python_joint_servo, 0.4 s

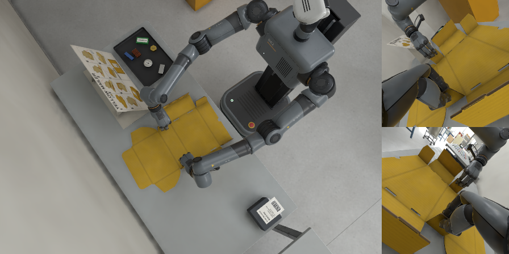R joints 59 28 -35 55 84 -76 -67, 697 -118 69, 9 0 -100, 5 100 0, 0, tips 17 38 123, 24 51 125, 6 51 124, -13 51 120. L joints 66 18 -22 34 74 -82 -82, 715 123 67, 10 -2 -99, 3 100 -1, 0, tips 16 -36 123, 24 -49 124, 6 -50 124, -13 -52 121. Torso joints 613. Base. Camera 792 248 1511, -13 -18 -97, -81 58 0
right.servo_j([1.028, 0.490, -0.618, 0.953, 1.464, -1.325, -1.170])
right.gripper.move(0.000)
right.move_thumb(0.017, 0.038, 0.123)
right.move_index(0.024, 0.051, 0.125)
right.move_middle(0.006, 0.051, 0.124)
right.move_ring(-0.013, 0.051, 0.120)
left.servo_j([1.147, 0.321, -0.387, 0.599, 1.289, -1.423, -1.433])
left.gripper.move(0.000)
left.move_thumb(0.016, -0.036, 0.123)
left.move_index(0.024, -0.049, 0.124)
left.move_middle(0.006, -0.050, 0.124)
left.move_ring(-0.013, -0.052, 0.121)
torso.move(0.613)
base.move(0.000, 0.000, 0.000)

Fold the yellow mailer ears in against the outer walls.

right.servo_j([1.049, 0.473, -0.615, 0.906, 1.465, -1.318, -1.196])
right.move_thumb(0.023, 0.073, 0.104)
right.move_index(0.022, 0.027, 0.112)
right.move_middle(0.006, 0.044, 0.120)
right.move_ring(-0.013, 0.046, 0.118)
left.servo_j([0.963, 0.383, -0.366, 0.947, 1.223, -1.415, -1.219])
left.move_thumb(0.022, -0.070, 0.105)
left.move_index(0.022, -0.029, 0.114)
left.move_middle(0.006, -0.040, 0.119)
left.move_ring(-0.013, -0.046, 0.118)
